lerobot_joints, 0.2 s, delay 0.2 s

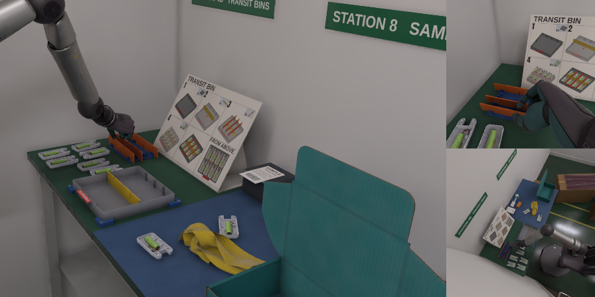R joints -3 66 16 88 -17 -23 38, 661 234 81, 11 56 -82, 99 -10 7, 4, tips 15 33 124, 15 61 126, 6 44 74, -10 40 66, -21 39 60. Torso joints 834. Base. Camera 36 -1185 651, 56 74 -37, 81 -59 5
{"j1.pos": -2.6, "j2.pos": 66.4, "j3.pos": 15.8, "j4.pos": 88.0, "j5.pos": -17.3, "j6.pos": -22.6, "j7.pos": 38.0, "grip.pos": 4, "thumb_x.pos": 14.8, "thumb_y.pos": 33.4, "thumb_z.pos": 124.2, "index_x.pos": 15.4, "index_y.pos": 60.7, "index_z.pos": 125.9, "middle_x.pos": 6.3, "middle_y.pos": 43.7, "middle_z.pos": 73.9, "ring_x.pos": -9.7, "ring_y.pos": 40.1, "ring_z.pos": 66.1, "little_x.pos": -20.9, "little_y.pos": 39.3, "little_z.pos": 59.7, "t1.pos": 834.4, "forward.pos": 0.0, "left.pos": 0.0, "turn_left.pos": 0.0}

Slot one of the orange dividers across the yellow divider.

{"j1.pos": 1.0, "j2.pos": 70.8, "j3.pos": 20.8, "j4.pos": 81.2, "j5.pos": -23.7, "j6.pos": -15.1, "j7.pos": 40.3, "grip.pos": 4, "thumb_x.pos": 14.7, "thumb_y.pos": 33.4, "thumb_z.pos": 124.2, "index_x.pos": 15.2, "index_y.pos": 60.6, "index_z.pos": 125.2, "middle_x.pos": 6.3, "middle_y.pos": 43.5, "middle_z.pos": 74.3, "ring_x.pos": -9.7, "ring_y.pos": 40.1, "ring_z.pos": 65.4, "little_x.pos": -21.1, "little_y.pos": 39.3, "little_z.pos": 59.4, "t1.pos": 834.5, "forward.pos": 0.1, "left.pos": -0.1, "turn_left.pos": 0.0}
